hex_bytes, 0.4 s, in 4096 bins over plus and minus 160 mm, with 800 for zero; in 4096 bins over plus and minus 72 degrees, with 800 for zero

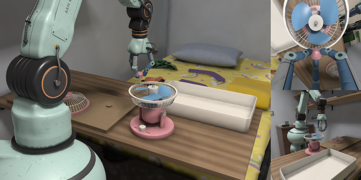R 18 408 1081, 0 100 1, -99 1 -16, 24, tips 0 -20 146, 18 11 146, -17 10 146. Base. Camera 628, 0 41 91, 100 0 0

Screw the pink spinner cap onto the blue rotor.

AA368875D7FF7F768BEF88008008008008008007FC80B80D800800800
